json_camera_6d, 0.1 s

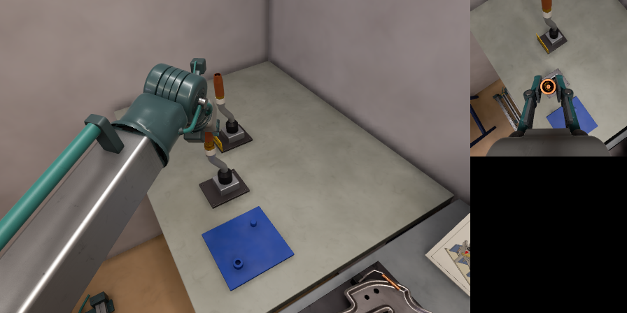R -62 -59 646, 10 13 99, 99 1 -10, 24. Base. Camera 623, -7 -70 -71
{"arm": {"position": [-0.062, -0.059, 0.646], "rotation": [0.026, -0.991, 0.132, 0.995, 0.013, -0.099], "gripper": 0.024}, "base": [0.000, 0.000, 0.000]}

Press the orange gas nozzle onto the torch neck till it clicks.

{"arm": {"position": [-0.061, -0.049, 0.656], "rotation": [0.026, -0.991, 0.133, 0.995, 0.013, -0.099], "gripper": 0.013}, "base": [0.000, 0.000, 0.000]}
